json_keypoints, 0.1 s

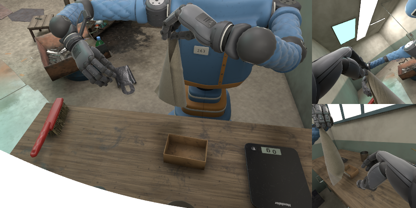R 495 -343 1037, -7 71 -70, 95 26 17, 42, tips 17 18 123, 26 76 124, 6 76 125, -15 76 121. L 507 -143 1191, -39 -66 -64, 32 56 -77, 0, tips 16 -39 124, 24 -52 125, 6 -47 125, -13 -48 121. Camera 1049 -83 1478, -69 -14 -71, -17 99 -4
{"right": {"points": [502.9, -428.0, 1121.5, 465.5, -350.9, 1032.0, 524.1, -334.9, 1042.5], "thumb": [17.1, 17.8, 123.5], "index": [26.2, 76.0, 124.4], "middle": [5.6, 76.0, 124.5], "ring": [-15.2, 76.0, 120.9]}, "left": {"points": [553.1, -63.1, 1268.5, 509.8, -137.0, 1183.8, 503.4, -148.1, 1199.1], "thumb": [16.3, -39.3, 123.8], "index": [23.9, -51.5, 125.3], "middle": [5.6, -47.3, 124.8], "ring": [-12.6, -47.6, 121.3]}}

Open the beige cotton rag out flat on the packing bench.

{"right": {"points": [503.0, -428.0, 1121.4, 465.4, -351.0, 1031.9, 524.4, -334.9, 1042.4], "thumb": [17.0, 18.0, 123.5], "index": [25.9, 76.2, 124.4], "ring": [-15.3, 76.4, 120.8]}, "left": {"points": [552.8, -63.1, 1268.7, 509.5, -137.0, 1184.0, 503.2, -148.1, 1199.3], "thumb": [19.0, -60.9, 114.6], "index": [22.9, -37.2, 119.4], "middle": [5.6, -41.4, 121.6], "ring": [-12.1, -47.6, 121.3]}}
